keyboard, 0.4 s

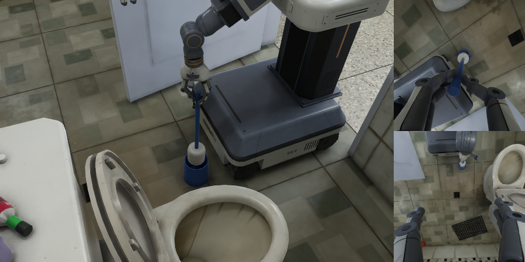R -190 464 881, 0 100 0, 39 0 -92, 126, tips 0 -75 146, 12 74 147, -12 74 147. L 5 887 905, 7 100 -6, -97 8 21, 3, tips 0 10 145, 12 -10 146, -12 -9 146. Camera 1377, 0 76 65, 100 0 0

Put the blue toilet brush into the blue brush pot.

R> f48 L> a1 f48 x3
